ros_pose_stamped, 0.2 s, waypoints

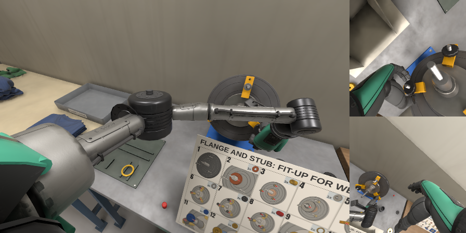R 474 -151 594, 0 0 -100, 100 0 0, 96, tips 15 -12 123, 21 106 124, 4 106 125, -13 107 122, -28 104 102. L 558 -70 177, 90 1 -44, 44 -15 89, 48, tips 16 -15 125, 24 -78 125, 6 -78 125, -9 -40 61, -22 -40 54. Base. Head 26 39. Camera 89 37 567, 68 33 -65, 43 -90 -1
right_pose: {position: {x: 0.4736, y: -0.1512, z: 0.5940}, orientation: {x: -0.707, y: -0.707, z: 0.000, w: 0.001}}
right_gripper: {position: 0.0960}
right_thumb: {thumb_x: 0.0149, thumb_y: -0.0120, thumb_z: 0.1231}
right_index: {index_x: 0.0211, index_y: 0.1056, index_z: 0.1242}
right_middle: {middle_x: 0.0039, middle_y: 0.1063, middle_z: 0.1253}
right_ring: {ring_x: -0.0125, ring_y: 0.1067, ring_z: 0.1216}
right_little: {little_x: -0.0281, little_y: 0.1044, little_z: 0.1022}
left_pose: {position: {x: 0.5580, y: -0.0702, z: 0.1768}, orientation: {x: 0.641, y: 0.556, z: 0.405, w: 0.340}}
left_gripper: {position: 0.0478}
left_thumb: {thumb_x: 0.0162, thumb_y: -0.0154, thumb_z: 0.1245}
left_index: {index_x: 0.0235, index_y: -0.0780, index_z: 0.1250}
left_middle: {middle_x: 0.0059, middle_y: -0.0783, middle_z: 0.1251}
left_ring: {ring_x: -0.0094, ring_y: -0.0398, ring_z: 0.0612}
left_little: {little_x: -0.0217, little_y: -0.0399, little_z: 0.0542}
base: {forward: 0.0000, left: 0.0000, turn_left: 0.000}
head: {pan: 0.447, tilt: 0.684}

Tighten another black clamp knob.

right_pose: {position: {x: 0.4735, y: -0.1512, z: 0.5939}, orientation: {x: -0.707, y: -0.707, z: 0.000, w: 0.000}}
left_pose: {position: {x: 0.5574, y: -0.0703, z: 0.1763}, orientation: {x: 0.495, y: 0.686, z: 0.317, w: 0.429}}
left_gripper: {position: 0.0484}
left_thumb: {thumb_x: 0.0160, thumb_y: -0.0150, thumb_z: 0.1245}
left_index: {index_x: 0.0235, index_y: -0.0777, index_z: 0.1250}
left_middle: {middle_x: 0.0059, middle_y: -0.0782, middle_z: 0.1251}
left_ring: {ring_x: -0.0094, ring_y: -0.0403, ring_z: 0.0648}
left_little: {little_x: -0.0207, little_y: -0.0391, little_z: 0.0585}
base: {forward: 0.0000, left: 0.0001, turn_left: 0.000}
